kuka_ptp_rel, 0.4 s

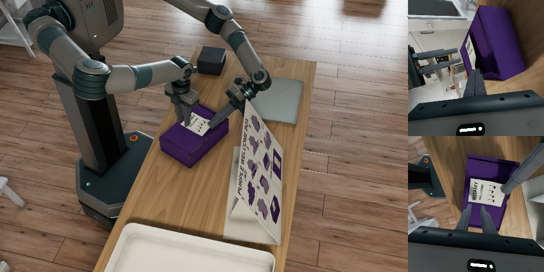R joints 98 26 -115 106 -87 68 -7, 560 -104 125, -3 0 -100, 99 -11 -3, 27. L joints 67 15 -84 48 138 -77 -10, 650 -43 97, -40 -80 -46, 21 41 -89, 0. Torso joints 837. Base. Camera 1326 -1055 1345, -39 55 -73, 84 54 -4

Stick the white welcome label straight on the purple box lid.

R: PTP_REL {A1 -1.88, A2 -2.50, A3 -0.19, A4 -2.07, A5 -1.08, A6 -0.84, A7 0.95}
L: PTP_REL {A1 -0.01, A2 -0.03, A3 0.02, A4 -0.12, A5 0.01, A6 -0.08, A7 -0.05}
L: GRIP(0.4)
